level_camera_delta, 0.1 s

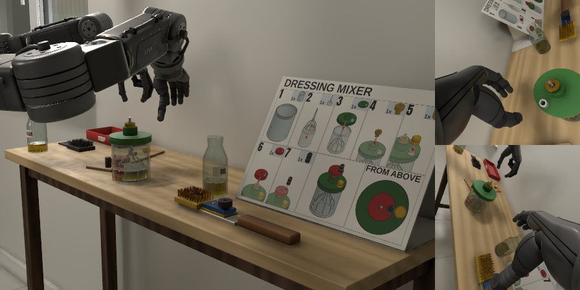R -103 184 1166, 1 100 10, 5 -10 99, 81, tips 13 -25 94, 17 104 95, 3 104 96, -11 105 93, -24 99 76. L -210 196 1489, 1 100 2, -99 1 15, 35, tips 13 -15 105, 20 -63 105, 5 -63 105, -8 -34 55, -18 -33 50. Base. Camera 394, 0 21 98, 100 -1 0

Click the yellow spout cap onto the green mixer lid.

R500501500i500500500r500500500l500501499 L502500567499480500499t500500500i500500500m500500501r500501500l499500499 B500500500
